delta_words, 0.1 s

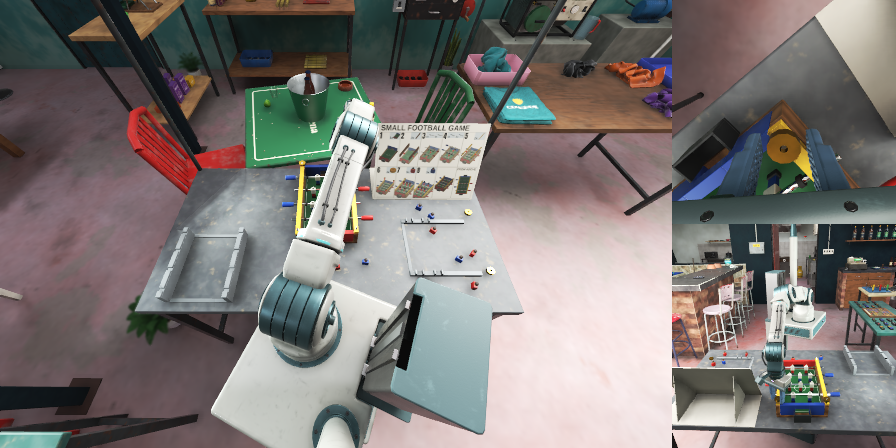R 63 712 798, -1 100 0, 83 1 -55, 37. Base. Head -67 56. Camera 812, 0 83 56, 100 0 0

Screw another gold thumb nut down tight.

R left 1 tipaway 1 ccw 31 B500500500 E500500
